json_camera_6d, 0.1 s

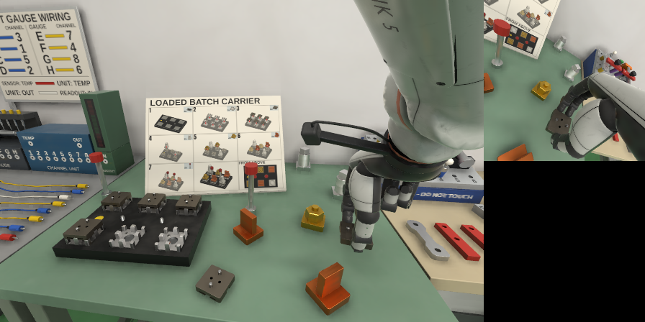R 209 121 413, 1 92 40, 36 -38 85, 46, tips 21 31 177, 34 97 178, 9 98 177, -14 59 80, -31 59 73. Base. Camera 1180, -1 -92 -40
{"arm": {"position": [0.209, 0.121, 0.413], "rotation": [-0.935, -0.133, 0.330, 0.355, -0.380, 0.854], "gripper": 0.046, "thumb": [0.021, 0.031, 0.177], "index": [0.034, 0.097, 0.178], "middle": [0.009, 0.098, 0.177], "ring": [-0.014, 0.059, 0.080], "little": [-0.031, 0.059, 0.073]}, "base": [0.000, 0.000, 0.000]}

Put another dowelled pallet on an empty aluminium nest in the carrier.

{"arm": {"position": [0.170, 0.114, 0.414], "rotation": [-0.891, -0.174, 0.420, 0.455, -0.362, 0.814], "gripper": 0.031, "thumb": [0.023, 0.051, 0.172], "index": [0.033, 0.085, 0.175], "middle": [0.009, 0.092, 0.175], "ring": [-0.014, 0.061, 0.079], "little": [-0.030, 0.059, 0.073]}, "base": [0.000, 0.000, 0.000]}
